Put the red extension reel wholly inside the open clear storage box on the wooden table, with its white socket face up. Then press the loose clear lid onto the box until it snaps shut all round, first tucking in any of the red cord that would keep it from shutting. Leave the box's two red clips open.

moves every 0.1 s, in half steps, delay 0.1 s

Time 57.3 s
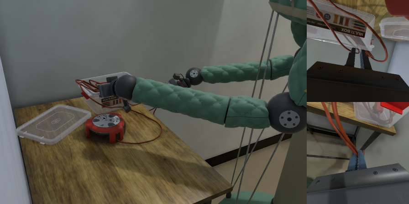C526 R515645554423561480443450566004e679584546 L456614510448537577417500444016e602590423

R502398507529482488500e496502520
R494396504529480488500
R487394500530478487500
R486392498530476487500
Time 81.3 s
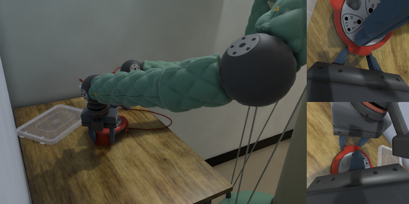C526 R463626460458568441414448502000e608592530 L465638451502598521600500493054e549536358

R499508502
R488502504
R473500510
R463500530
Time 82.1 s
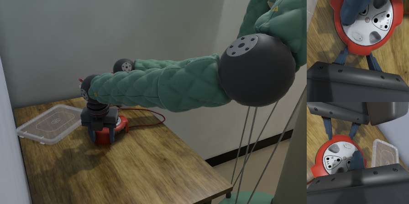C526 R456627472458568440414448502000e603592537 L465638451501598521600500493054e549537358

R557502550
R569502521
R571502494e551506504
R564502464 L500496500498498499500
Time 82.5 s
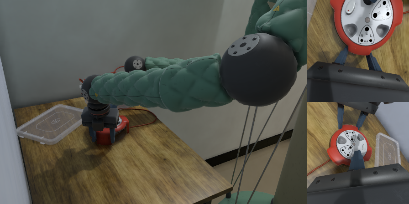C526 R469627477457568440415448502000e615594541 L465638451502598521600500492054e549537358

R547504446
R520504433 L497498501
R495504431
R469504439
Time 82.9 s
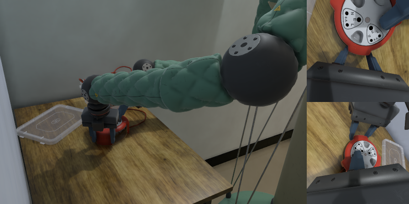C526 R473627464457568440415448502000e618594533 L465638450502598521600500493054e549537358

R448504460
R435502487
R435502512
R447500539 L503496505
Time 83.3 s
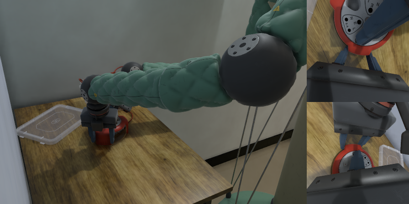C526 R460628461457568440415448502000e605592529 L464638450502598521600500494054e549537359

R462498559
R490496570e481502544
R515498570
R532500550
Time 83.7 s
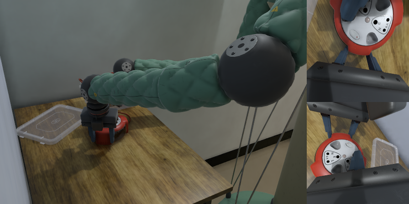C526 R456628473458568440414448502000e603592537 L465638451502598521600500494054e549537358

R534500530
R522500509 L503498499
hold
hold
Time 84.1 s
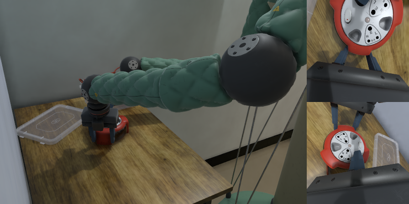C526 R461628477457568440415448502000e608593540 L465638451502598521600500494054e549537358

hold
hold
R504498501
hold
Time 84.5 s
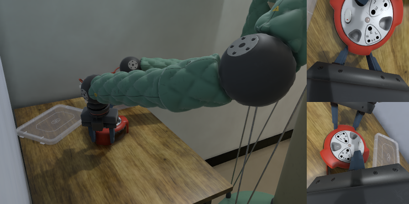C526 R461628477457568440415448502000e608593540 L465638451502598521600500493054e549537358

R506498502
R513498506
R527498509
R543498504
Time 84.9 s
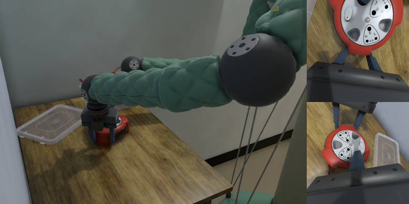C526 R463628478457568440415448502000e610594540 L465638451502598521600500493054e549537358

R555498493
R555500474
R543500457
R527502444
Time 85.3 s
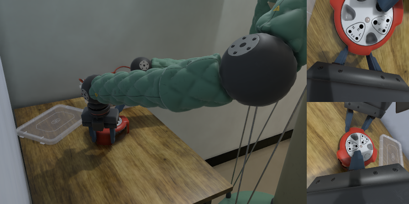C526 R473627473457568441415447502000e619594538 L465638450502598521600500492054e549537358

R509504442
R495504450
R488504467
R489504482
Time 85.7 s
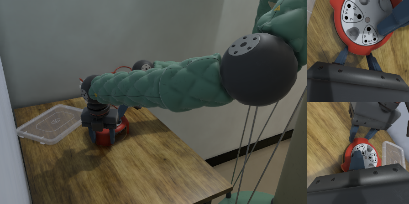C526 R472627464457568441415448502000e618593532 L465638450502598520600499493054e549537358

hold
hold
hold
hold
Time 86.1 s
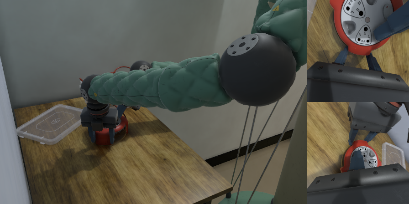C526 R471627463457568441415448502000e617593531 L465638450502598520600500494054e549537359

hold
hold
hold
hold
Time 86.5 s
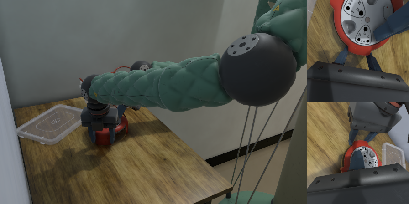C526 R471627463457568440415448502000e617593531 L465638450501598520600500494054e549537359

hold
R494504492
R486502485
R474502483
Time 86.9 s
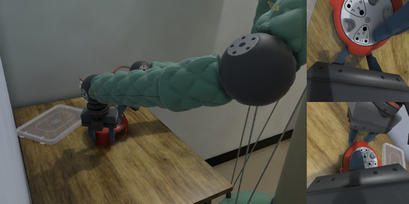C526 R470627461457568440415448502000e615593530 L465638450502598520600500494054e549537359

R463502484
R456504494
R456504505e442492504
R466504514
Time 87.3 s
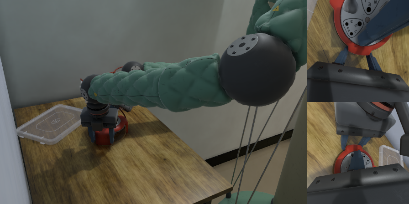C526 R462627460458568440415448502000e607592529 L464638450501598520600500495054e549537359

R477502518
hold
R498498508
hold
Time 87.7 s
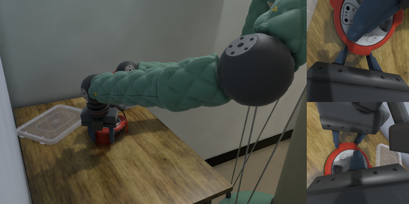C526 R459628462458568440414448502000e604592530 L464638451501598520600500495054e549537359

hold
hold
R501486509
R510474516
R527462534502502501500
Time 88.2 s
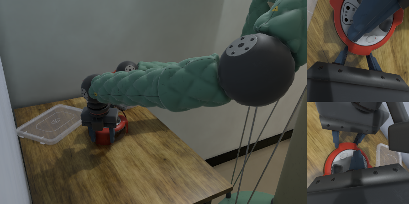C526 R459626463458568440414448502000e605592531 L465638451502598520600500494054e549537359

R550460552503504499500
R572468574505506497500
R587478588505508497500 L504494501500498500500
R594484592505510497500 L511486504500486500500
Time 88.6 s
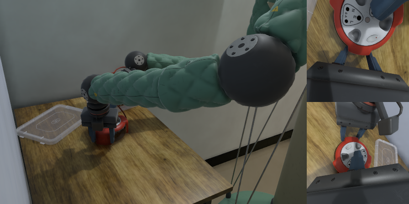C526 R471620475457570444414449503000e620594538 L465638451502598520600500494054e549537358

R594484592507508498500 L518472508502474501500
R595488594507508498500e588498552 L523452512502462501500
R593492594505508497500e586494552 L526436517502456501500
R593496594506508496500e587490548 L526428523502452501500
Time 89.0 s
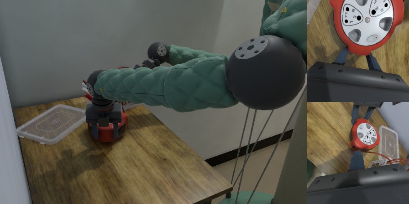C526 R491617494454573450414450506000e642594548 L469631452497598520599500516054e553536353

R595500596508510496500e590486546 L530426531503448499500
R591502593507508498500 L528426543503446499500
R590504591505508497500 L526428555500444500500
R582502584505508497500 L526430569500440500500
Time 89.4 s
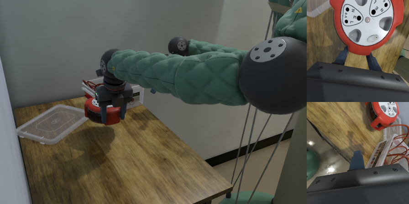C526 R511617514453577456413452509000e664589558 L474616459489598517585500553054e555537352

R569502571505506497500 L524434581502438501500
R550502552504504499500 L519440597502436501500e477534570
R530500531503504499500 L514450604502438501500e471536589
R514498515 L512462611502438501500e471544606
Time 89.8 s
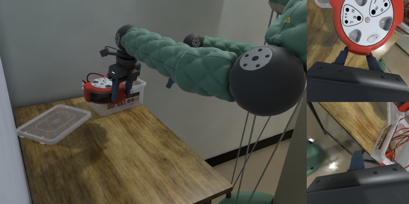C526 R524617527452578461413452512000e676585563 L479603477483598510552500586054e551544365

L509474619502434501500e474550624
L504484621500436500500e477548635
L500486622499438502500e479540640
L499492620501440503500e484532644
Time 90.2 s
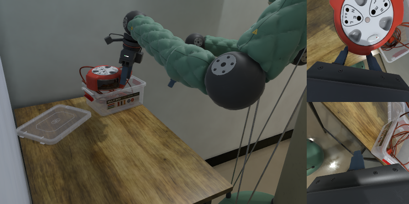C526 R524618529452579462413453512000e676585563 L479599501481598501506500600054e546554393

L495494616501442503500e490526644
L495498610499444502500e494518641
L495502604499448502500e495512635
L493504599501450503500e499504630
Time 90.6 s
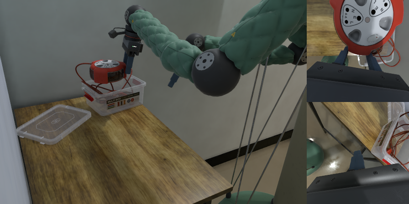C526 R525618529452579461413453512000e676585563 L478599526482598492463501593054e545559422

L493504590501454503500
L494502570499460502500
L494500551499468502500
L496498526499482502500
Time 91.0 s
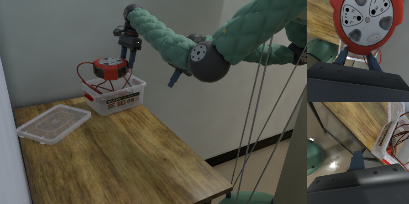C526 R524618529452579461413453512000e676584563 L476600543486598487435501576054e547559443

L500496506499494502500
hold
L501494496499500504500
R503498499
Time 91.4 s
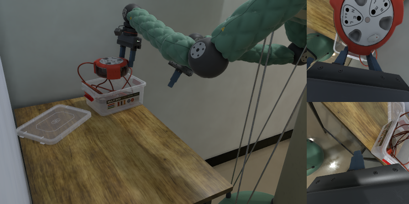C526 R525618529452579462413453512000e676584563 L476601545486598486431500572054e547559445

L503496499
hold
hold
R503498497 L501494496
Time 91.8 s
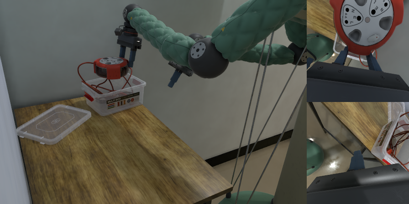C526 R525618529452579461413453512000e676584563 L476601545485598486431500572054e547559445

R504498495 L502494494
L502494494
L501494496497500501500
hold
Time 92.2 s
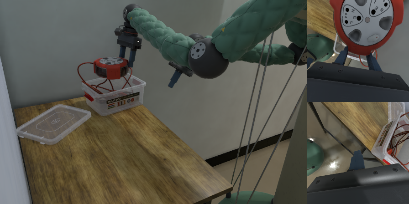C526 R525618528452579461413453512000e677584563 L476601545485598486431500572054e547559444

R501498498
L503496499
L504500499
L508512502
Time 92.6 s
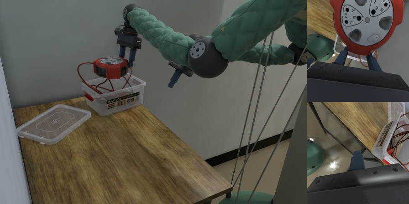C526 R525618528452579461413453512000e676584562 L475601545485598485431501572054e547559444

L510526508
L511538510
L510544509e506504515
L507544504e505502510
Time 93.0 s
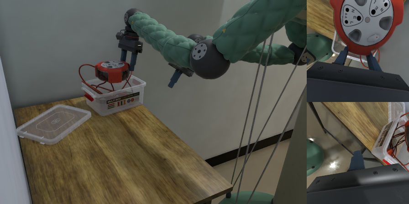C526 R525618528452579461413453512000e676585562 L477608547485598485431501572054e549560447

L504542499e505502510
L503542497e507504511
L503542497e506504513
L503534499e504502512
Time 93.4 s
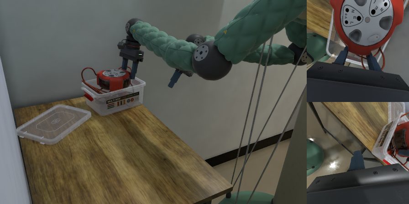C526 R525618528452579461413453512000e676585562 L478618547485598485431500572054e551562447

R503496499 L503522499e503498511
hold
hold
hold
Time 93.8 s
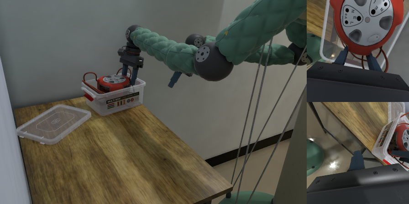C526 R525618528452579461413453512000e676584562 L478622547484598485431500572054e552562448

L501496498
L501500498
L503504499
L503506499
L503508499
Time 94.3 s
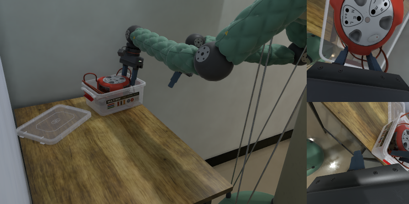C526 R525618528452579461413453512000e676584562 L478623547484598485431500572054e552562448

L503508499
L503508499
L501508496
L501508496
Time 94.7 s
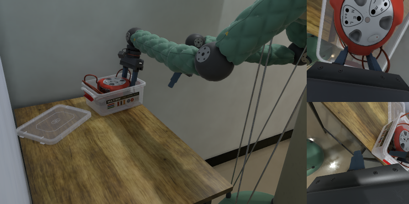C526 R525618528452579461413453512000e676584562 L478626547484598484431500572054e553563449

L497506495
L496502492
L494502492
L493504489
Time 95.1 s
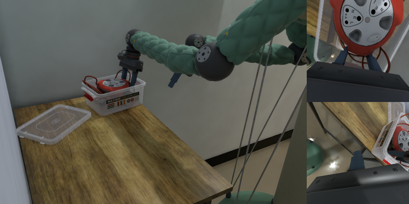C526 R525618528452579461413453512000e676584562 L477627547484597484431500572054e552563449

L491504489
L491506489
L492504491
L494502492
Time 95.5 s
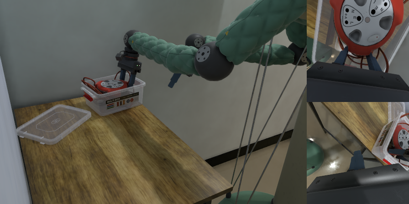C526 R525618528452579461413453512000e676585562 L475628545484597484431500572054e552562448

hold
hold
hold
L503496499500500500500
